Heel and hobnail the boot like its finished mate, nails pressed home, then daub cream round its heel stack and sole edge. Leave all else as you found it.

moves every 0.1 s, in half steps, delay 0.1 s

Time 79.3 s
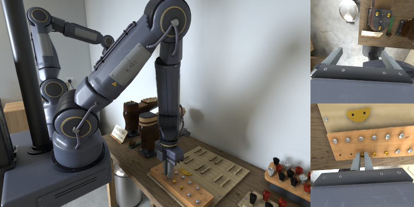C515 R509607388500600500563500422011e502476359 L430536499500600500563500422110e363457464

R498432499
R497418498
R497406501
R497402505
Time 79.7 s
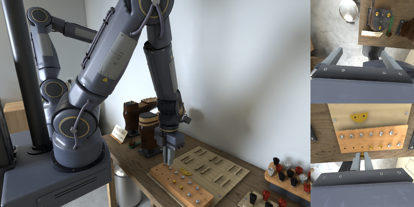C515 R509589388500600500563500422011e488466349 L430536499500600500563500422110e363457464

R495400513
R490406529
R484414546
R478428564
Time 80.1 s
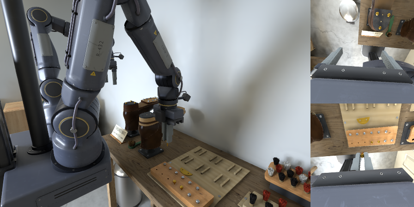C515 R508571393500600500563500422011e476460345 L430536499500600500563500422110e363457464

R473444577
R470462585
R470472589
R468476593
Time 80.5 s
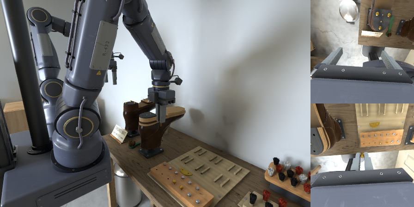C515 R501559413500600500563500422011e478460350 L430536499500600500563500422110e363457464

R468476593
R469478591
R467478590e535518563
R467478590e530520567
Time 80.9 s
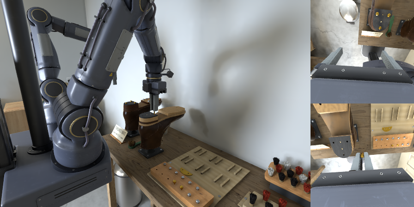C515 R495555431500600500563500422011e484462359 L430536499500600500563500422110e363457464

R469480591e524518573
R474496575e518518567
R479516558
R489526531
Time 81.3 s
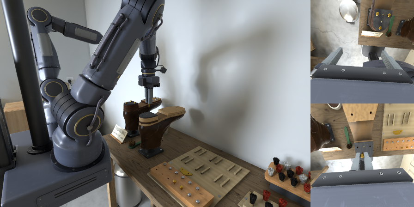C515 R488554451500600500563500422011e490467378 L430536500500600500563500422110e363457464

R495524509
R498516499
hold
hold
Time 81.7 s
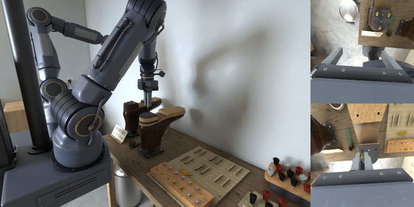C515 R488557452500600500563500422011e491469380 L430536499500600500563500422110e363457464

hold
R499508497
R499516497
R499516497
R499512497
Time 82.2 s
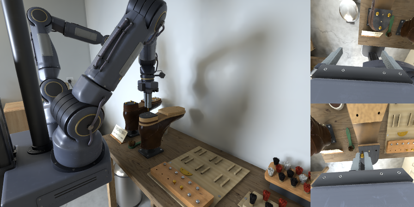C515 R488560452500600500563500422011e491469381 L430536500500600500563500422110e363457464

R498514496
R497518498
R498520499
R500518500
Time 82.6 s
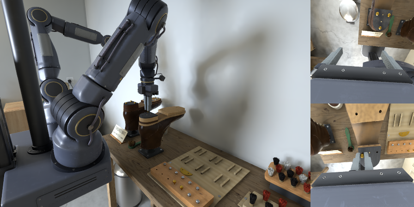C515 R488564452500600500563500422011e492470382 L430536499500600500563500422110e363457464

R499512497
hold
hold
R499502497500502500510
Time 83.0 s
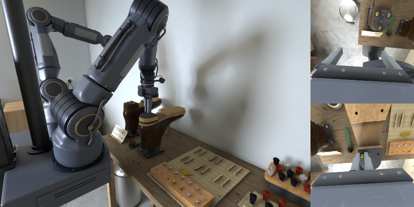C515 R488565452500600500563500422011e492471383 L430536499500600500563500422110e363457464

hold
hold
hold
R498492499
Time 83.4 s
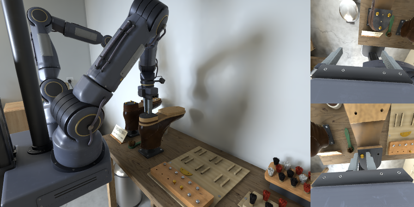C515 R488566452500600500562500422021e492471383 L430536500500600500563500422110e363457464

R498478499
R500458496
R503442488
R510444468
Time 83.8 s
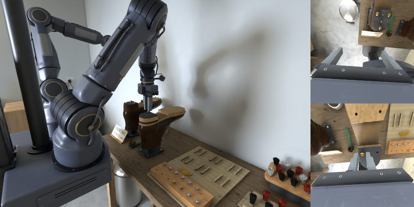C515 R488561452500600500562500422021e491469381 L430536500500600500563500422110e363457464

R521464438
R529496420
R532526412
R531546414
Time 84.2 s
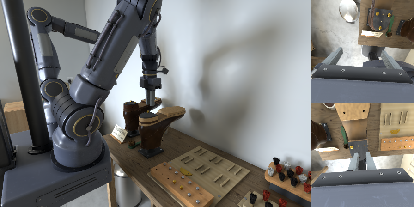C515 R493555438500600501562500422021e487464365 L430536499500600500563500422110e363457464

R530552415e498500452
R530550415
R531550414
R531550418
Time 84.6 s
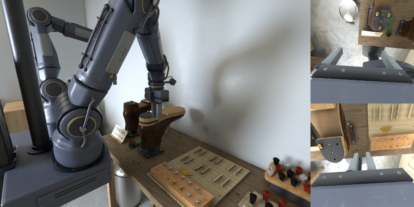C515 R499565422500600501562501422021e486464357 L430536499500600500563500422110e363457464

R532552416
R529550417
R529550417
R529552420
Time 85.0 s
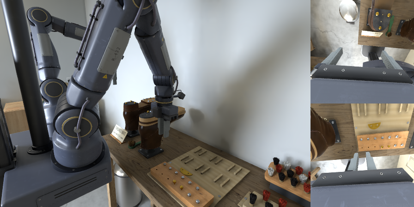C515 R507578401500600501562501422021e485464349 L430536499500600500563500422110e363457464

R528558421
R523568430498500499500
R519578446
R512582461
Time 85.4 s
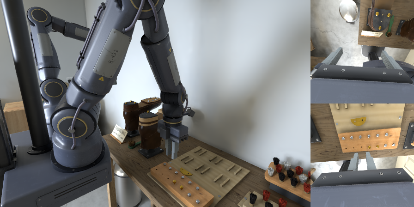C515 R513592386500600500562500422021e493470348 L430536499500600500563500422110e363457464

R506576478e557546518
R502564489
R499544497
R500522500
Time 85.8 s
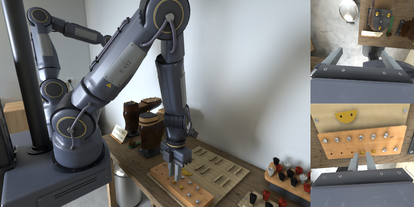C515 R514608381500600500562500422021e503478353 L430536499500600500563500422110e363457464

R498508499
hold
hold
hold
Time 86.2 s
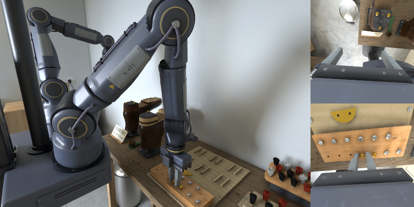C515 R514610381500600500562500422021e504479354 L430535499500600500563500422110e363457464

R500498500500500500479
hold
hold
hold
hold
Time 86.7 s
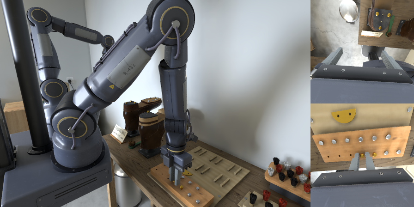C515 R515610381500600500562500422011e504479353 L430536499500600500563500422110e363457464

hold
R497492501
R497478501
R496460502
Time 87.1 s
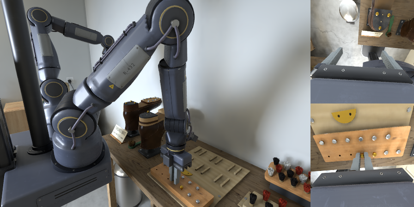C515 R515608382500600500562500422011e503477352 L430536499500600500563500422110e363457464

R494440510
R489430531
R479430558
R474434575
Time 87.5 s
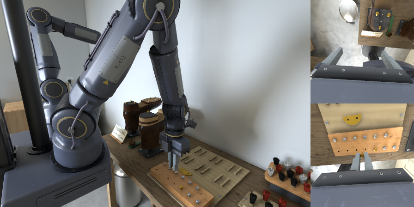C515 R512594389500600500562500422011e493470350 L430535499500600500563500422110e363457464

R474436578
R473434580
R473434580
R473438577
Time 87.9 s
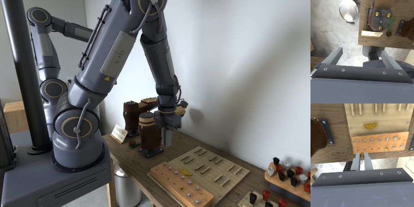C515 R507581404500600499562499422011e489466353 L430536499500600500563500422110e363457464

R474436578
R473434580
R473436580e503500525
R474436578e509502528
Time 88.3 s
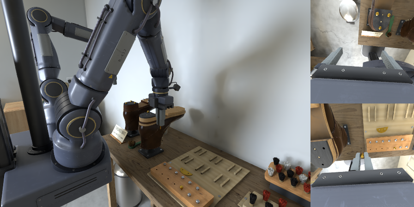C515 R501565424500600500562500422011e487464360 L430536499500600500563500422110e363457464

R475436576
R475446573
R477468566
R483492548
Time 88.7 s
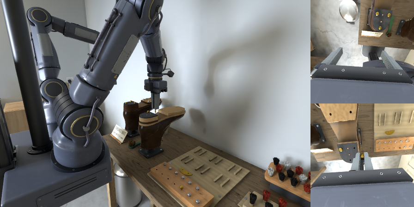C515 R496554440500600499562500422011e489465368 L430536499500600500563500422110e363457464

R492514521
R498520503
hold
R499502497
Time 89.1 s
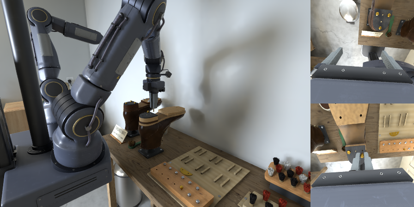C515 R495557443500600500562500422010e490467372 L430536499500600500563500422110e363457464

hold
hold
R499508497
R498516496
R498516499
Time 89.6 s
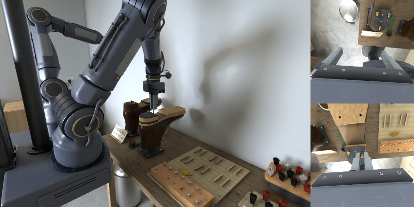C515 R495559443500600500562500422011e491467372 L430536499500600500563500422110e363457464

R498514499
R499516497
R499518497
R498520499
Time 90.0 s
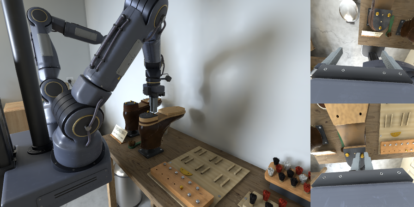C515 R495563443500600500562500422010e492468374 L430536499500600500563500422110e363457464

R498518499
R498512499
hold
hold
R499502497500500500510
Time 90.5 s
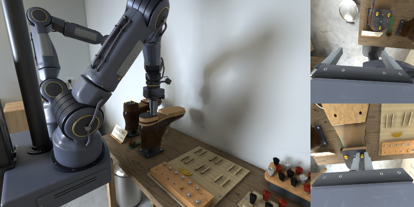C515 R495565443500600500562500422011e492469375 L430536499500600500563500422110e363457464

hold
hold
hold
hold
hold
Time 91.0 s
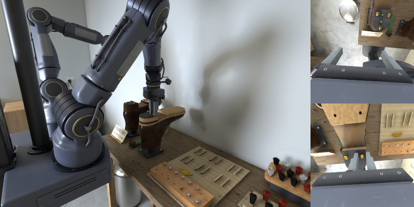C515 R495566443500600500562500422021e492469375 L430536500500600500563500422110e363457464

hold
R498486499
R499472497
R504456486
R509454470
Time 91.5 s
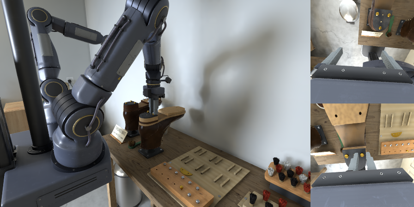C515 R495563443500600500562500422021e491468374 L430536500500600500563500422110e363457464

R517486448
R525528427
R528552419
R527558420
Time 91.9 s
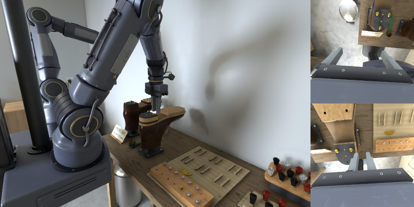C515 R500562430500600500562500422021e488465362 L430536499500600500563500422110e363457464

R527558420e507506465
R527556423
R526556422
R526558422
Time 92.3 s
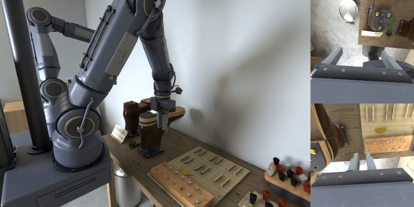C515 R505574415500600500562500422021e489466356 L430536499500600500563500422110e363457464

R527558420
R527558420
R527556423
R526556425
